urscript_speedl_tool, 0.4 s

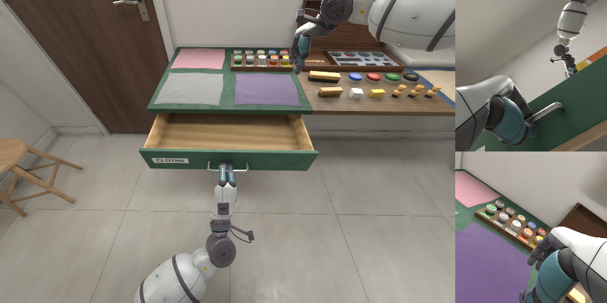R 269 310 679, -1 100 4, 1 -4 100, 50, tips 21 23 153, 30 93 155, 6 93 155. L 1 513 320, 2 15 99, 1 99 -15, 0, tips 21 -51 152, 26 -65 155, 6 -60 153. Base. Camera 1223, 0 79 62, 100 0 0

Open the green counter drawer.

speedl(in_tool([0.000, 0.000, 0.000, 0.00, 0.00, 0.00]), a=5) # right
rq_move(147) # right
set_thumb([0.000, 0.000, 0.000]) # right
set_index([0.000, 0.000, 0.000]) # right
set_middle([0.000, 0.000, 0.000]) # right
speedl(in_tool([0.000, 0.004, -0.026, 0.00, 0.00, 0.00]), a=5) # left
rq_move(254) # left
set_thumb([0.000, 0.000, 0.000]) # left
set_index([0.000, 0.000, 0.000]) # left
set_middle([0.000, 0.000, 0.000]) # left
set_base([0.000, 0.000, 0.000])
